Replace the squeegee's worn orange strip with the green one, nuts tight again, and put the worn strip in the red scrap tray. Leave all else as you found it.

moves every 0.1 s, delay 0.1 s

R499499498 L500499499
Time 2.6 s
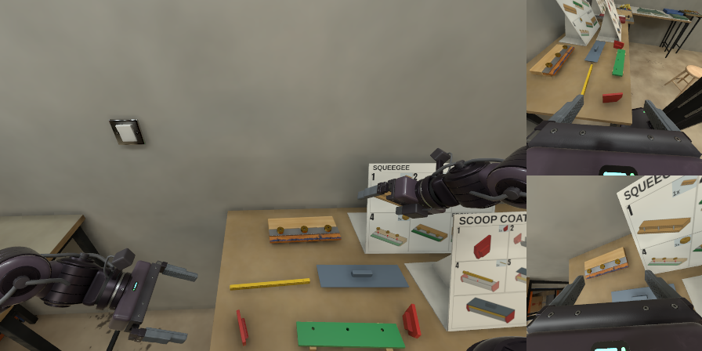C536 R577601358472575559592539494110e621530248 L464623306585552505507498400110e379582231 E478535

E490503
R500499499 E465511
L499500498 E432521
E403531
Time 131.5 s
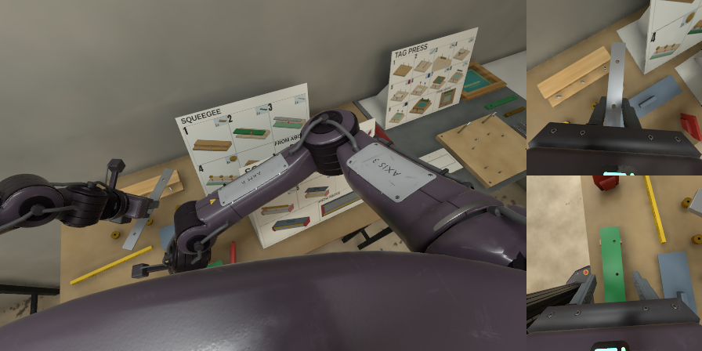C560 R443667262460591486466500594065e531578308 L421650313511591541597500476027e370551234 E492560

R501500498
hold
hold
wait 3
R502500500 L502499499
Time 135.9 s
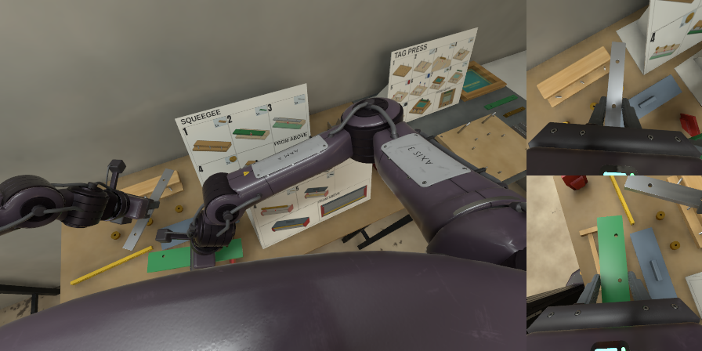C560 R454658278459591493485500599049e549575314 L421650313511591541597500476027e370551234 E492560

hold
hold
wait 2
R502500498
hold
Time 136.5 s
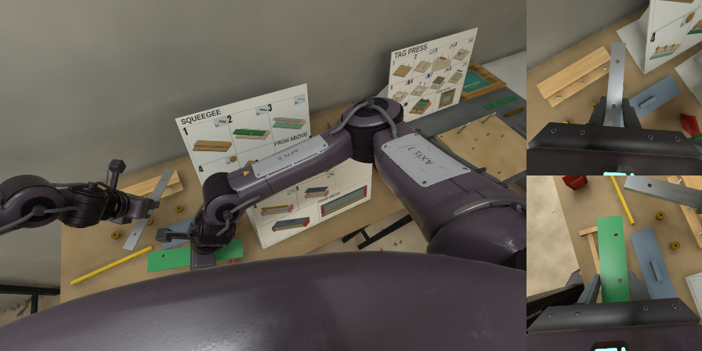C560 R454658278459591493485500599049e549575314 L421650313511591540597500476027e370551234 E492560

hold
hold
B501502504
B505508515
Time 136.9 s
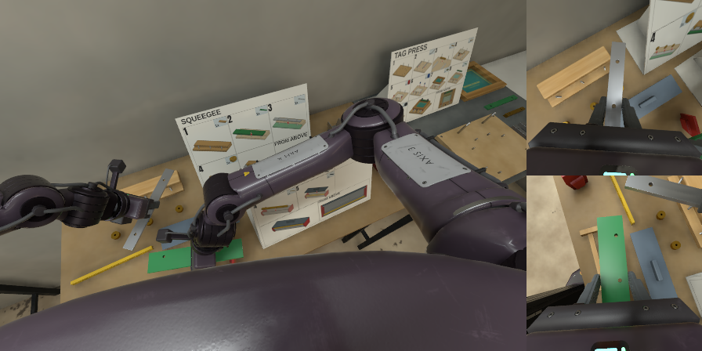C560 R455658278459591493485500599049e549575314 L421650313510591540597500476027e370551234 E492560

B509517530
B513526545
B517533557
B519537564
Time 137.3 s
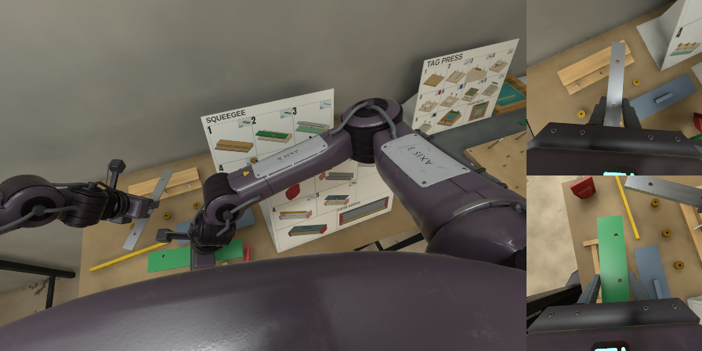C560 R454658278458591493485500599049e547575314 L420650313510591540597500476027e369551234 E492560

B519539567
B518539567
B517535562
B515530553
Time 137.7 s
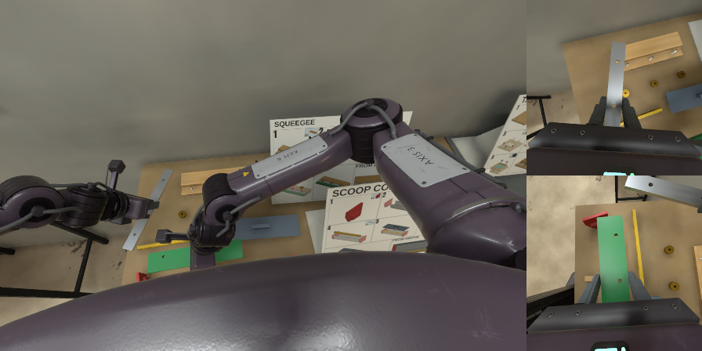C560 R455658277459591493485500599049e550575313 L422651312511591540597499476027e371551233 E492560

B512523541
B508515526
B503506511
hold
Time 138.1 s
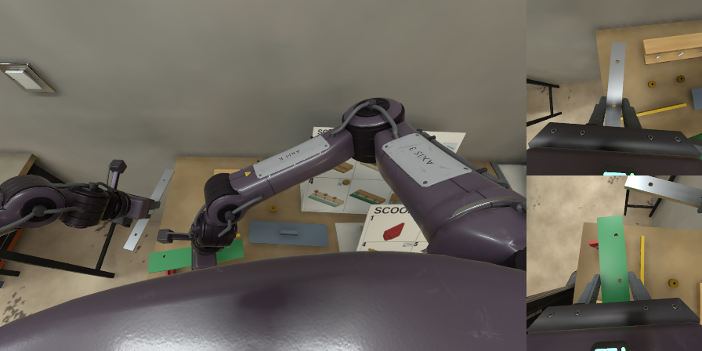C560 R456658278459591493485500599049e552575313 L423651312511591540597499476027e372551234 E492560

hold
hold
hold
hold
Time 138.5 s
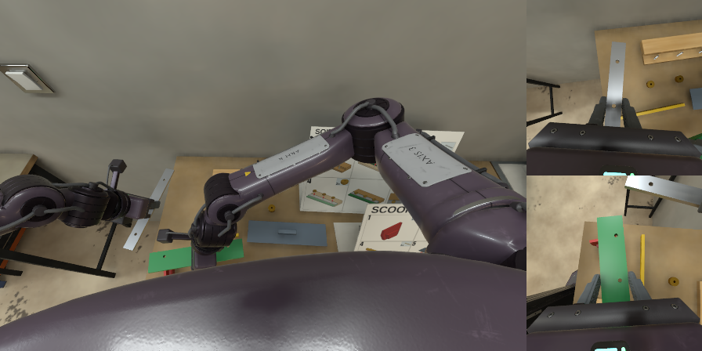C560 R454658278458591493485500599049e548575314 L421650313510591541597500476027e369551234 E492560

hold
hold
R503498499
hold
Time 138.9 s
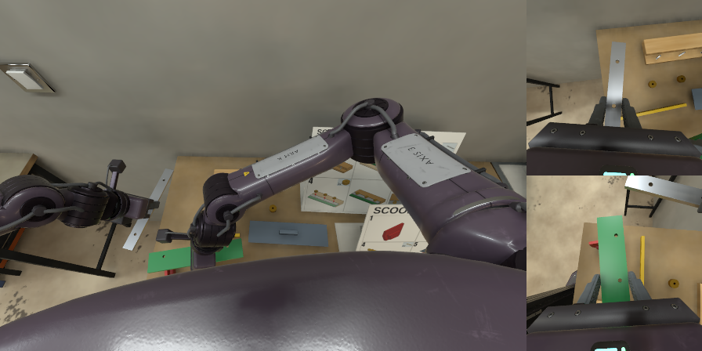C560 R455658278459591493485500599049e550575314 L422650313511591540597500476027e370551234 E492560

R502499500
R503500503
R507502509500501500500
R513504518500502500500
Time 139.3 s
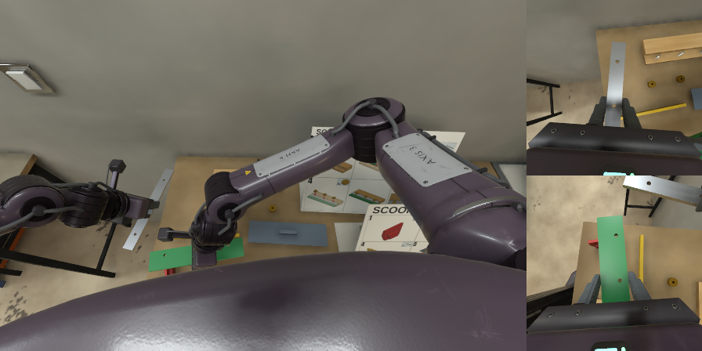C560 R456659280459591494485500599049e551575314 L422650313511591541597500476027e370551234 E492560

R520505527500503500500
R525507536500504500500
R528509540500504500500
R528509542500504500500
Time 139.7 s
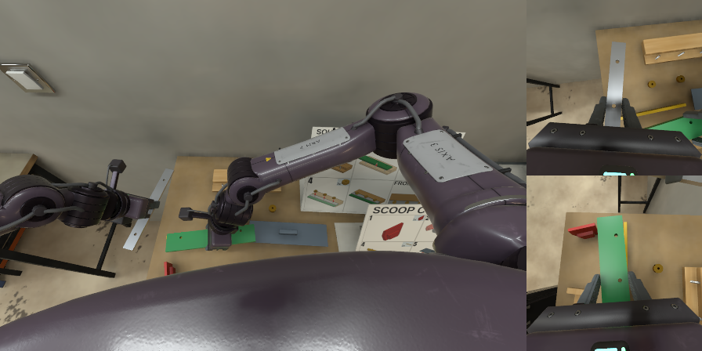C560 R466662295459591496491501600049e563573315 L421650313511591541597500476027e370551234 E492560

R528508542501505500500
R528509542501505500500
R528509541500504500500
R526508537500504501500
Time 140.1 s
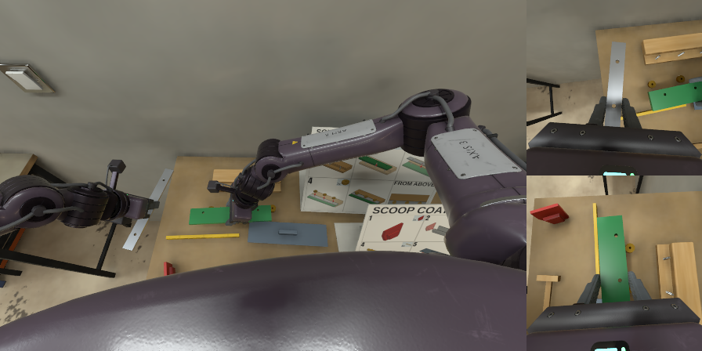C560 R478667314458591498497500600049e575570313 L421650313511591541597500476027e370551234 E492560

R522506531501503500500
R515504521501502500500
R509501512
R505500505500501500500
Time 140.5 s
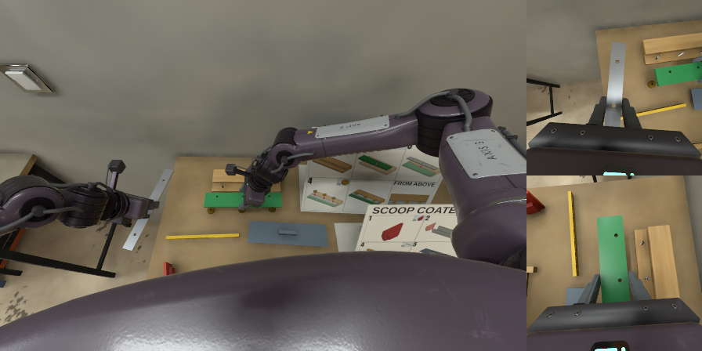C560 R484669324458591500501500600049e579569312 L421650312511591540597500476027e370551233 E492560

hold
hold
L501499499
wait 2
R500499499
hold
